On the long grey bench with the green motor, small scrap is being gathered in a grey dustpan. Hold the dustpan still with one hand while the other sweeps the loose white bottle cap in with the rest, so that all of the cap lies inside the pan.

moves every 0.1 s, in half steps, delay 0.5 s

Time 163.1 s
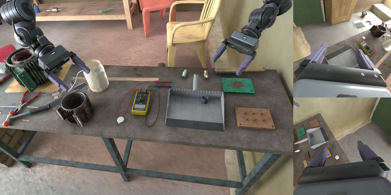C548 R431605374567560456446499416094e397522469 L564617390436556447434495575094e658540471

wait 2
B501500502
B502500504
B504501505
B505501506
B506501508
B507501509
B507501510
B508501512
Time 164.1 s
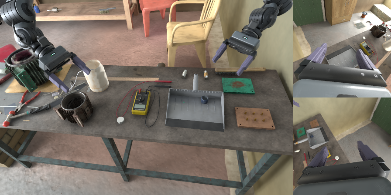C548 R432605372567560457447499415094e397522467 L565617390436556447433495574094e659540471

B509501513
B510501513
B510501514
B510501514
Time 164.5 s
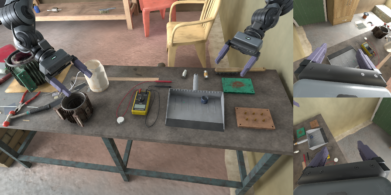C548 R436605366569560459450499414094e398522460 L568617387438556445431495573094e659540472

B510502514
B510502514
B510501515
B510501515
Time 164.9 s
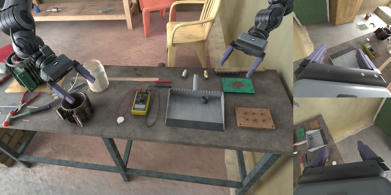C548 R441605358570560462453499412094e399522450 L572617385440556442429495570094e659540473

B510501514
B509501512
B508501512
B508502511
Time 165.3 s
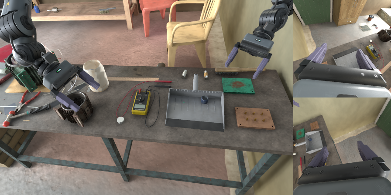C548 R447605350572560465457499410094e401522440 L577617382443556440426495567094e660540474

B507501510
B506501508
B505501507
B504501506
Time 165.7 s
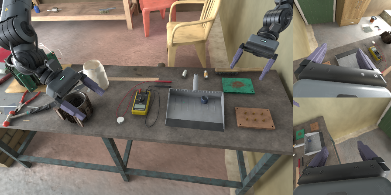C548 R452605342573560468461499408094e403522430 L581617380445556438423495564094e660540475

B503500504
B502500502
hold
hold
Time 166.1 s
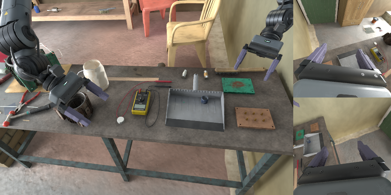C548 R456605337574560470463499407094e405522424 L584617378447556436421495561094e661540475

hold
hold
hold
hold
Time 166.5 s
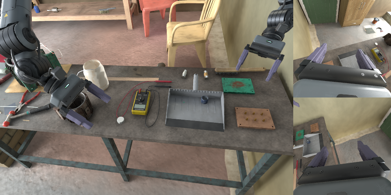C548 R458605336574560470464499407094e405522422 L585617378447556436421495561094e661540475

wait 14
R503500499
R510502495503502499500
R525502489503506499500
R541502484505510497500
R555504478508514494500e520530498
R568502471511520493500e526542498
R577502470513524492500e532546500
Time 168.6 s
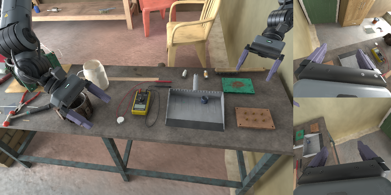C548 R458605335574560470464499407094e406522422 L585617378447556436421495561094e661540475

R583496466516530488500e537550502
R583492464519536487500e542556507
R579488464520544483500e546560513
R568486465524550478500e552564521
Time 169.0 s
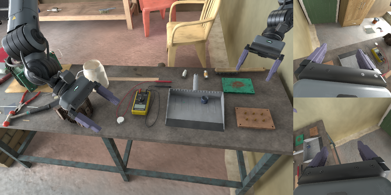C548 R468606331573559467456505410094e410528421 L585617378447556436421495561094e661540475

R552486468529556476500e557566527
R532488472531562474500e562568535
R506492481536568472500e566564544
R482502492540574469500e569562552
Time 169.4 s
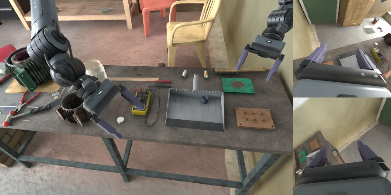C548 R486605324569558457436521426094e419540422 L585617378448556436421495561094e661540475

R456516507543578470500e571558559
R433532527546582469500e571550565
R414546546548584469500e572542569
R402560569549586472500e572536571
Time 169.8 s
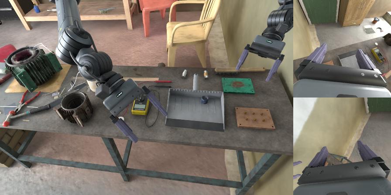C548 R496602317557557441418548467094e432555429 L585617378448556436421495561094e661540475

R396568595550586474500e571528573
R396572616552584477500e567520572
R403572633550580481500e565512567
R414568643547574486500e559506565
